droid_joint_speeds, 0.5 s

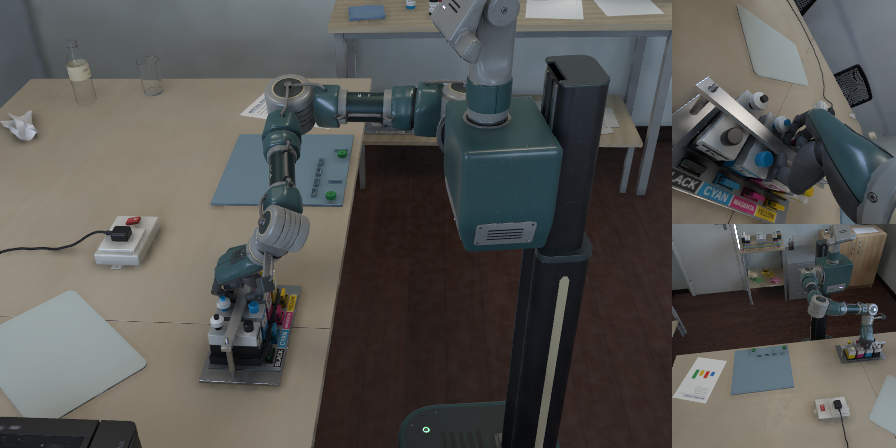R joints 92 12 -105 104 54 -95 98, 509 40 833, -4 -25 -97, 99 -15 0, 6, tips 18 32 107, 20 60 108, 6 45 62, -10 43 56, -22 42 51. Torso joints 600. Base. Camera 311 1151 1768, 1 -82 -57, -100 3 -5

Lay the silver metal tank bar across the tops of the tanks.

[0.00, 0.00, 0.00, 0.00, 0.00, 0.00, 0.00, 0.91, 0.000, -0.017, 0.008, -0.002, 0.023, 0.010, 0.000, 0.000, 0.000, 0.000, 0.000, 0.000, 0.000, 0.000, 0.000, 0.000, 0.000, 0.000, 0.000]
